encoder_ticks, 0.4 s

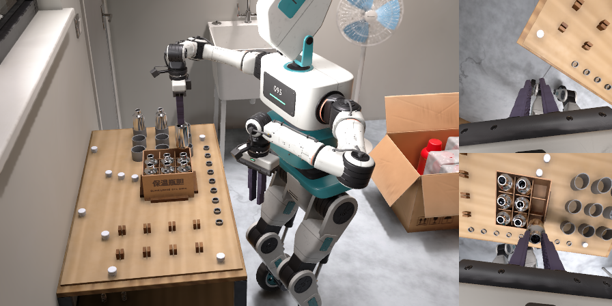R joints 96 57 -76 112 100 -106 77, 407 -260 267, -1 0 -100, -34 -94 0, 27. L joints 90 60 -80 125 96 -98 86, 363 239 206, 0 0 -100, 36 -93 0, 20. Torso joints 353. Base. Camera 1030 1347 1145, -39 -76 -51, -89 46 0
3137,2695,1180,3320,3191,844,2920,27,3068,2733,1141,3471,3137,931,3029,20,353,0,0,2048

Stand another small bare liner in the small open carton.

3108,2704,1170,3336,3165,871,2919,23,3069,2733,1141,3472,3137,930,3029,20,353,0,0,2048
